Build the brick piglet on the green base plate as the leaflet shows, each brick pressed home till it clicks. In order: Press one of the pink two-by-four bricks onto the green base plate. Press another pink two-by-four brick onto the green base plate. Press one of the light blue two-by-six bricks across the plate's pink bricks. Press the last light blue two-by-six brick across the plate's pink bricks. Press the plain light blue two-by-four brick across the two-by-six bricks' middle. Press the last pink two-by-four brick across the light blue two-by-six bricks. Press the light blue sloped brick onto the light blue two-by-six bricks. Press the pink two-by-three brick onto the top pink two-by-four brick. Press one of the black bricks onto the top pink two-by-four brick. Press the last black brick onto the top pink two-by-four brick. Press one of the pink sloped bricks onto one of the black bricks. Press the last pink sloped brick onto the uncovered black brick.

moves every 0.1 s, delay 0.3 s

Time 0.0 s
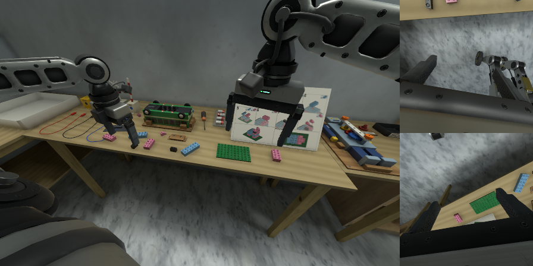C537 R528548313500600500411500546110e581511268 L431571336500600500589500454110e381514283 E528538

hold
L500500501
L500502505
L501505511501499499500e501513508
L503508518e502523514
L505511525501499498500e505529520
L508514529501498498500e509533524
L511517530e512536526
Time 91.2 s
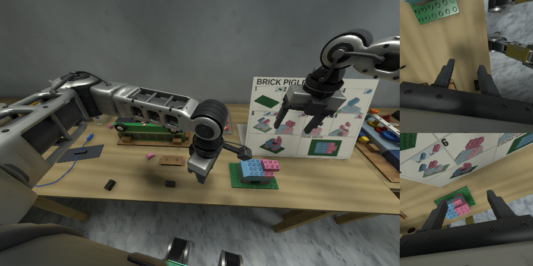C546 R567571325500600500597500476078e608516269 L500593297499600500452500412046e429537314 E512546

B500500560
B499500549
B499500534
B500500515
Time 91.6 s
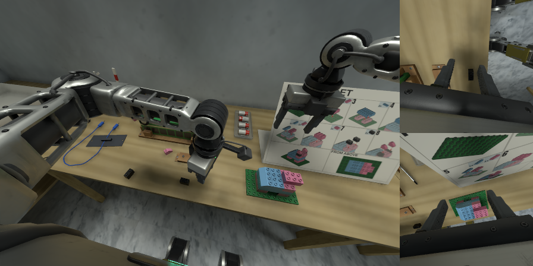C546 R567571325501600500597499476078e608516269 L500593298500600500452500412046e429537314 E512546

R502500499 L501500500
hold
hold
hold
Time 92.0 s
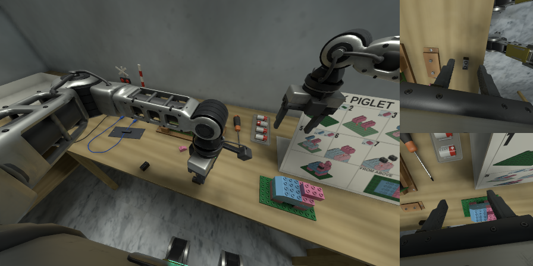C546 R567571325501600500597499476078e610516267 L501593298500600500452500412046e431537316 E512546

hold
hold
L488500503500500500504
L475501507
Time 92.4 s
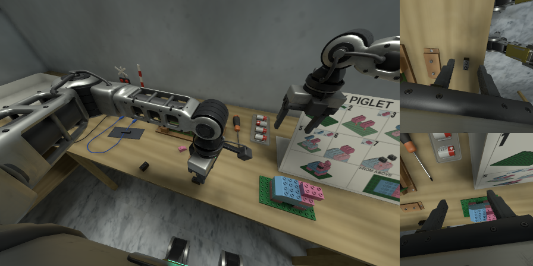C546 R567571325501600500597499476078e610516267 L501593298499600500452500412046e431537316 E512546

L461502511
L451502513
L446502515
L446502515
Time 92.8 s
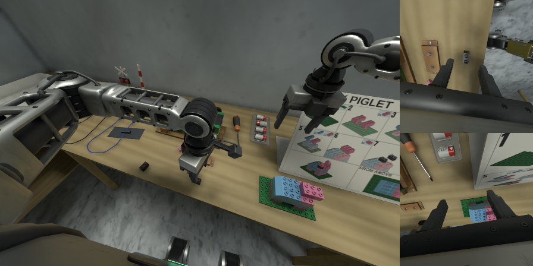C546 R567571325501600500597499476078e610516267 L491594300500600500452500412050e420536313 E512546

L447502515
L447502515500501500500
L447504515
L449507514
